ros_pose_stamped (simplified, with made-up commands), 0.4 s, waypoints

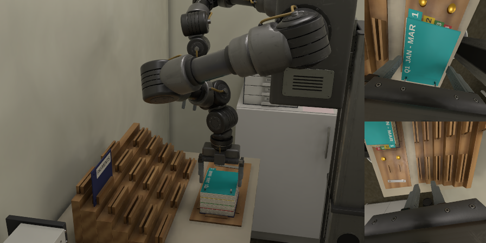R 416 -203 259, 13 8 -99, 97 18 15, 28. L 270 6 96, -1 -1 -100, -100 -1 1, 110. Base. Camera 101 1290 830, 21 -90 -38, -98 -22 0
right_pose: {position: {x: 0.4162, y: -0.2028, z: 0.2593}, orientation: {x: 0.637, y: 0.767, z: 0.075, w: 0.024}}
right_gripper: {position: 0.0277}
left_pose: {position: {x: 0.2699, y: 0.0058, z: 0.0964}, orientation: {x: 0.711, y: -0.703, z: 0.000, w: 0.004}}
left_gripper: {position: 0.1100}
base: {forward: 0.0000, left: 0.0000, turn_left: 0.000}

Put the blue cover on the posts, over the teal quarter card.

right_pose: {position: {x: 0.4152, y: -0.2024, z: 0.2591}, orientation: {x: 0.637, y: 0.767, z: 0.075, w: 0.024}}
left_pose: {position: {x: 0.3066, y: 0.0244, z: 0.1564}, orientation: {x: 0.711, y: -0.703, z: 0.004, w: -0.001}}
left_gripper: {position: 0.0729}
